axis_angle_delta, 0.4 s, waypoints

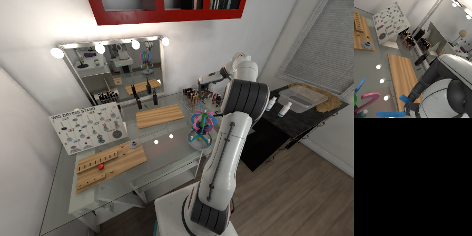R 602 -270 340, 8 7 -99, 61 78 11, 0, tips 21 57 176, 23 76 178, 9 64 89, -15 61 80, -31 59 73. Base. Camera 19 126 802, 68 -25 -69, -34 -94 0

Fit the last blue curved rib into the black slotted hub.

position: -5.6 -0.1 -1.7; rotation: -0.64 0.28 -0.72 1.4; gripper: 0.0; thumb: 0.4 2.9 -1.2; index: 0.6 -2.9 -1.3; middle: 0.0 0.0 0.0; ring: 0.0 0.1 -0.1; little: 0.1 0.0 0.1
base: 0.0 -0.1 0.0
